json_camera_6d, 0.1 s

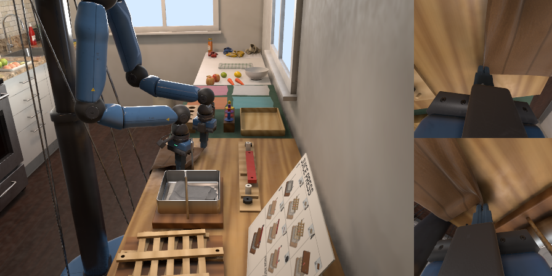R -104 116 1449, -3 90 44, 78 29 -55, 3. L -14 29 1645, -4 91 42, -93 -18 31, 1. Base. Camera 709, -3 -92 -40
{"right": {"position": [-0.104, 0.116, 1.449], "rotation": [0.624, -0.327, 0.709, 0.781, 0.293, -0.552], "gripper": 0.003}, "left": {"position": [-0.014, 0.029, 1.645], "rotation": [-0.359, 0.377, -0.854, -0.932, -0.183, 0.312], "gripper": 0.001}, "base": [0.000, 0.000, 0.000]}

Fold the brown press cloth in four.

{"right": {"position": [-0.104, 0.116, 1.449], "rotation": [0.625, -0.326, 0.709, 0.780, 0.294, -0.552], "gripper": 0.005}, "left": {"position": [-0.014, 0.029, 1.646], "rotation": [-0.359, 0.377, -0.854, -0.932, -0.183, 0.312], "gripper": 0.002}, "base": [0.000, 0.000, 0.000]}
